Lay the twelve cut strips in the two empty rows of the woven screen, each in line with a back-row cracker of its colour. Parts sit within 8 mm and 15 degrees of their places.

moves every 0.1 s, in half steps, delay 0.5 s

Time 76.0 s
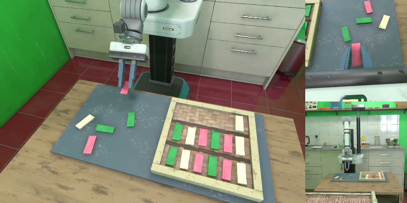C548 R484598351486572432402500520021e493469424

R599504463500502500500
R599504465498502500500
R599506465498504500500
R599510465500504500500
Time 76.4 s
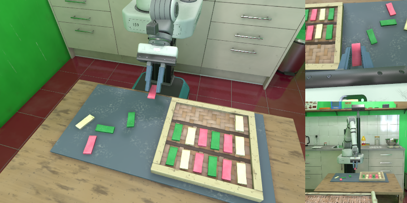C548 R503597345485572432402500521021e507471423

R597512466
R588514470500502500500
R575514474
R553512480500502500500
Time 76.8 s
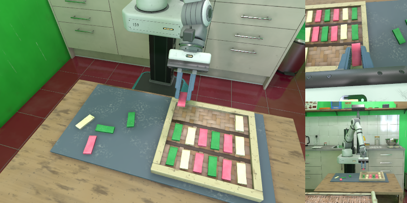C548 R524597337483571432403500524021e520476420

R534508488
R517504495
hold
hold
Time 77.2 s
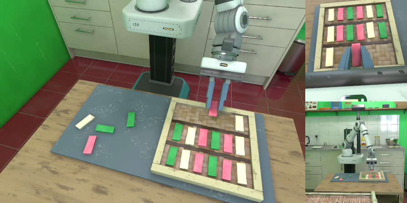C548 R544600331481572433404500526021e531484417

hold
hold
R498510498
R497522496
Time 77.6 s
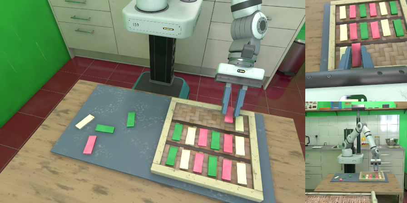C548 R551602328481572433404500527021e534486417

R497530496
R500528498
R502520500
R504510499
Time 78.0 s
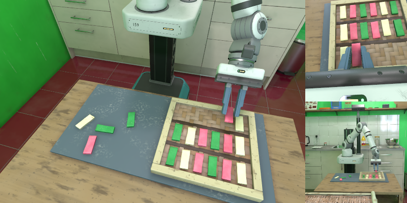C548 R550603328481572433404500527021e534487416

hold
hold
hold
R500500500500500500510
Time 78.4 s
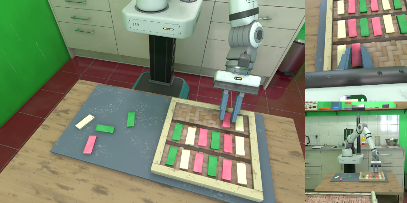C548 R550608328481572433404500527021e535491413

R500500500500500500503
hold
hold
hold
hold
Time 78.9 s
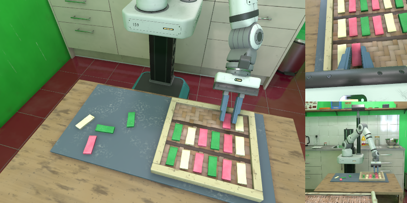C548 R551608328481572433404500527021e536491413

hold
R500486500
R498472500
R480464502500498500500
R456466504500494500509
R428474507500492500500
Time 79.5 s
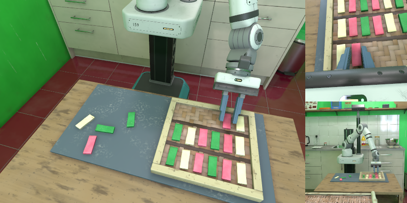C548 R551608328481572433404500527024e536491413

R408482509500490500500
R400492508500488500500
R398496509500488500500
R398500511500490500500
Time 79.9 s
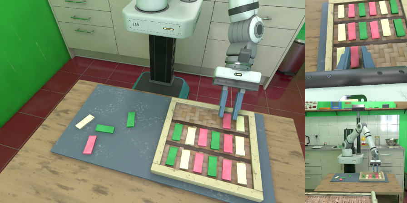C548 R546602328483572433403500525027e531486416

R398502511498490498500
R400506510498488500500
R400506508500488500500
R400508508500488500500
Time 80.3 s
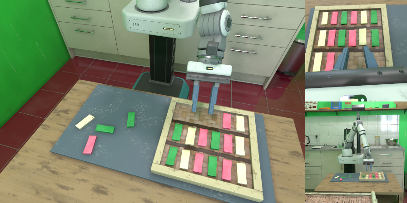C548 R526600329488571431401500517033e518479416

R402512510500488500500
R412514508500490500500
R424512508500490500500
R444510506
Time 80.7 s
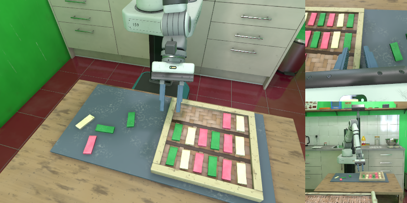C548 R501601331495571430400500508033e503477415

R464510505498496500500
R484506501
hold
hold
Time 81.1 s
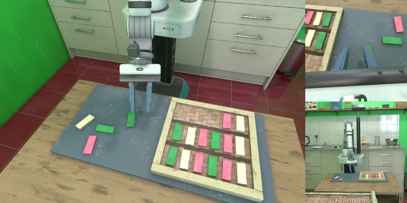C548 R483604333500571429400500500033e489479414

hold
hold
R501512496
R501524492
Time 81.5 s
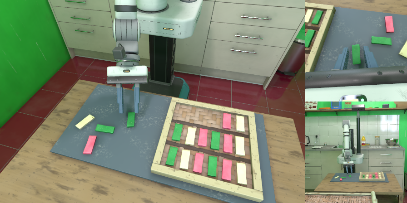C548 R480605333501570429400500499033e485480413

R500530490
R501528494
R502520498
R502512500
hold
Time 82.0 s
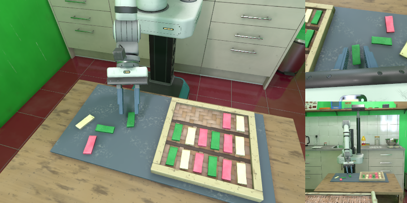C548 R480607332501570429400500499033e485482412

hold
R500498500500500500485
hold
hold
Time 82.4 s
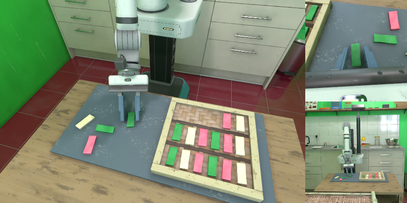C548 R480612331501570429400500499033e485485408

hold
hold
R500500500500500500496
hold
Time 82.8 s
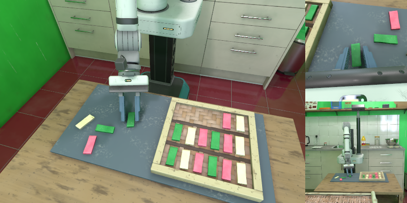C548 R480612331501570429400500499022e485485408

hold
R500486500
R502472500
R514456499500502500500
R535450500500504500500
R567452498500508500500
R591462499500512502500
R606476499500514502500
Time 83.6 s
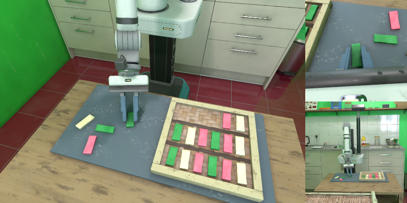C548 R480610331501570429400500499021e485483410

R608488499500514500500
R607494497500514500500
R609500496500514500500
R609504498500514500500
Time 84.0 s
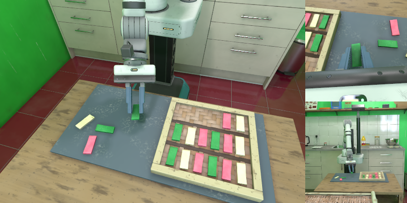C548 R490600331497570429400500504021e495476416

R606508499500514500500
R595512499500512500500
R583514499500510498500
R561512499500508498500
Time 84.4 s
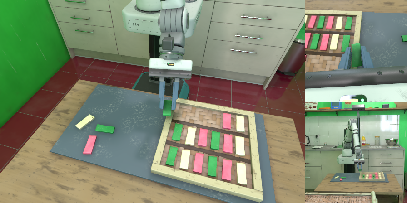C548 R513598331490570430401499514021e512477417

R538510499500506500500
R518504499
hold
hold
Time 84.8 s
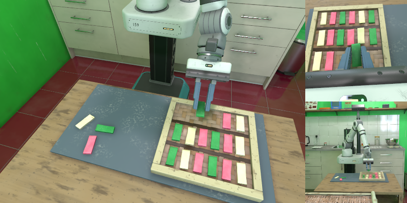C548 R535600331483571431403499523021e526482417

hold
R500512498
R498524498
R497530496
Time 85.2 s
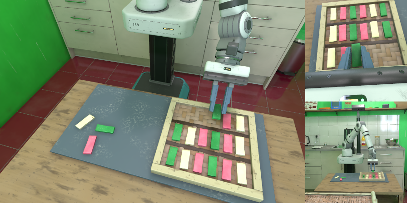C548 R543602330481571432404500526021e530484417

R500528498
R502520500
R504510499
hold
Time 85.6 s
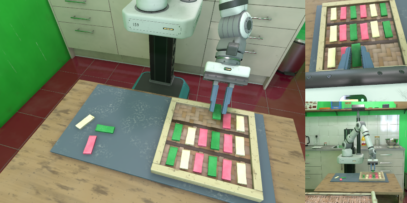C548 R542604330481571432404500526021e531485415

R502500500
hold
R500500500
R500500500500500500510
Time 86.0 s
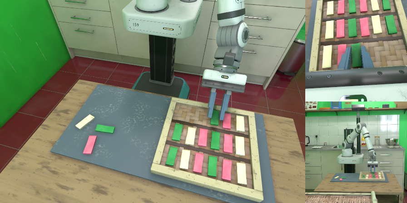C548 R543608330481571432404500526021e532489413

R500500500500500500503
hold
hold
hold
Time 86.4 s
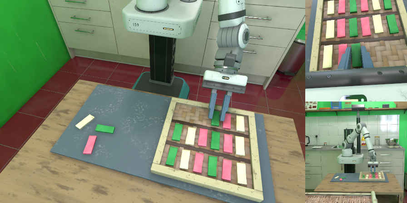C548 R543609330481571432404500526021e532489413

hold
hold
R500486500
R496472499
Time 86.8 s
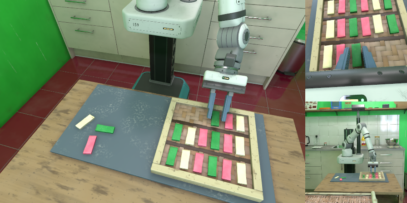C548 R543609330481571432404500526024e532489413

R477462496
R452464491500498500509
R422472484500494500500
R399480482500494500500
R390488479500494498500
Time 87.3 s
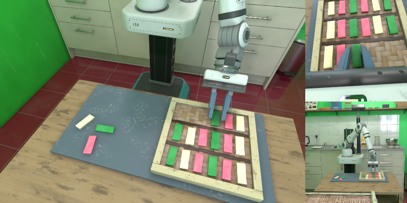C548 R542605330481571432404500526024e531487414

R389494480500492498500
R389498480498492500500
R389500480498494500500
R390502477500494500500
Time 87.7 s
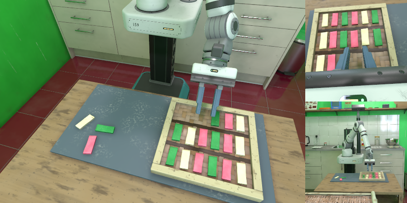C548 R528600327483570431403500523033e520481415

R390504477500492500500
R390506479500492500500
R390508479498492500500
R390510479498492500500
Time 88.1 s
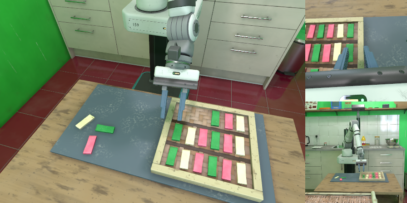C548 R504599322487570430402500518033e505480413

R392514479498492500500
R403514481500494500500
R417514483500494500500
R439512489
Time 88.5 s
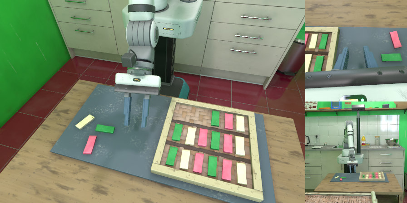C548 R477601317492570429401500512033e489483410

R460510493
R481504495
hold
hold
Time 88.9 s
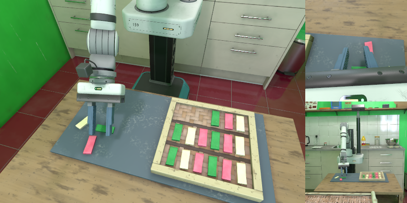C548 R459603313495569428400501508033e476488408

hold
hold
R501512496
R500524490
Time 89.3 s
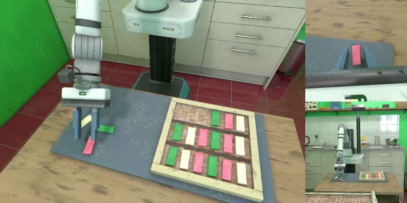C548 R454605312495569428400500507033e472490407

R500530490
R501528492
R502520498
R500510498
R500502500
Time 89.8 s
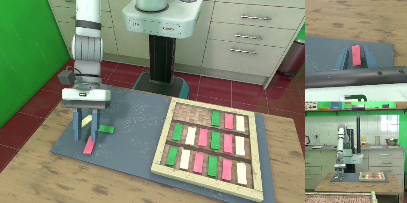C548 R454607311495569428400500507033e472492406

hold
hold
R500500500500498500485
hold
